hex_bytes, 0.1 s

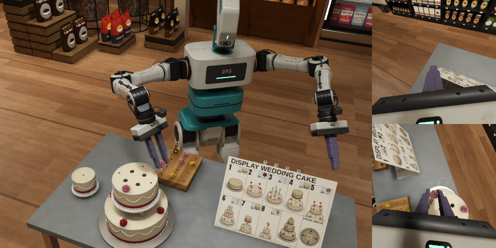R -55 855 938, 32 91 -28, -69 2 -72, 28. L 586 848 937, 13 71 -69, -98 -3 -21, 0. Base. Camera 1979, 2 59 81, 100 -4 0

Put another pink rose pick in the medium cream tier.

7E08AD8327CE7F7861D83800800800800800800FFF800800800
